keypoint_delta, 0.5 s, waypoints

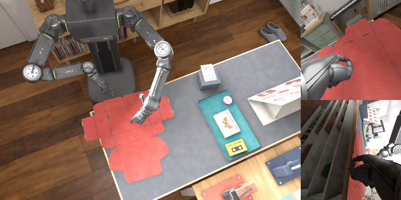R -251 1423 588, -6 79 -61, 98 -6 -18, 0, tips 27 66 79, 24 92 102, 4 34 54, -8 32 50, -19 31 46. L -32 1404 432, 7 98 19, 75 -17 64, 0, tips 28 -66 79, 24 -93 102, 5 -34 54, -9 -32 49, -19 -31 46. Base. Camera 1440, 2 93 36, 100 -3 0

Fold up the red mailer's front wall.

R504542494503492489503492490t501500501i500500499m500500500r500500500l500500500 L494527478506496508503497512t500500500m500500500r500500500l500500500 B500500500
